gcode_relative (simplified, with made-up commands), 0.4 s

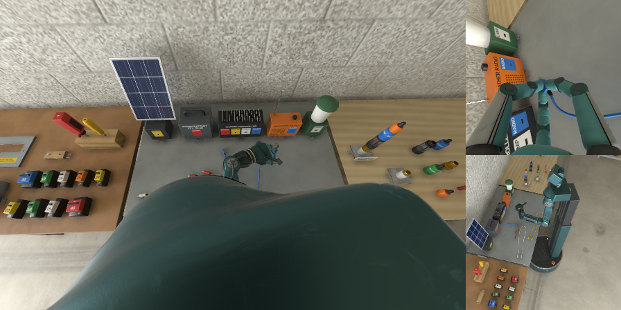R 329 -341 82, 7 -73 -68, -6 68 -73, 5, tips 0 -9 150, 11 6 150, -9 5 151. Base. Head -25 64. Camera 86 -26 786, 39 -18 -90, -42 -91 0

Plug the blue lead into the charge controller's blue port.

G91 G1 X15.1 Y7.7 Z-0.2 A-0.1 B0.0 C1.6 S13.2
M100 (base) -6.3 0.1 -1.8
